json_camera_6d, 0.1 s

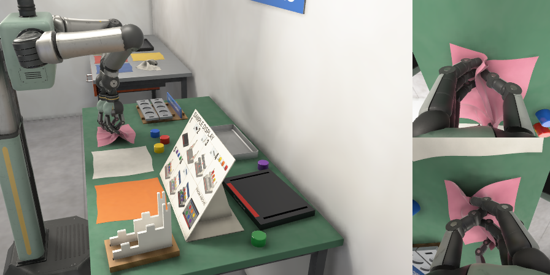R -422 -35 1803, -1 90 43, -96 11 -26, 0, tips 0 1 142, 23 -9 141, 0 17 147, -23 -6 142. L -486 -55 1936, 0 90 43, 96 -12 26, 4, tips 0 8 143, 23 -8 145, 0 -14 146, -23 -8 146. Base. Camera 1617, 1 -90 -43
{"right": {"position": [-0.422, -0.035, 1.803], "rotation": [0.287, 0.411, -0.865, -0.958, 0.113, -0.264], "gripper": 0.000, "thumb": [0.000, 0.001, 0.142], "index": [0.023, -0.009, 0.141], "middle": [0.000, 0.017, 0.147], "ring": [-0.023, -0.006, 0.142]}, "left": {"position": [-0.486, -0.055, 1.936], "rotation": [-0.291, -0.410, 0.865, 0.957, -0.121, 0.265], "gripper": 0.004, "thumb": [0.000, 0.008, 0.143], "index": [0.023, -0.008, 0.145], "middle": [0.000, -0.014, 0.146], "ring": [-0.023, -0.008, 0.146]}, "base": [0.000, 0.000, 0.000]}

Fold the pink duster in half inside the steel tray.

{"right": {"position": [-0.422, -0.035, 1.803], "rotation": [0.287, 0.411, -0.865, -0.958, 0.113, -0.264], "gripper": 0.000, "thumb": [0.000, 0.016, 0.131], "index": [0.023, -0.008, 0.141], "middle": [0.000, 0.002, 0.141], "ring": [-0.023, -0.006, 0.141]}, "left": {"position": [-0.486, -0.054, 1.937], "rotation": [-0.292, -0.409, 0.865, 0.956, -0.123, 0.265], "gripper": 0.000, "thumb": [0.000, 0.000, 0.140], "index": [0.023, -0.005, 0.145], "middle": [0.000, -0.009, 0.145], "ring": [-0.023, -0.004, 0.145]}, "base": [0.000, 0.000, 0.000]}
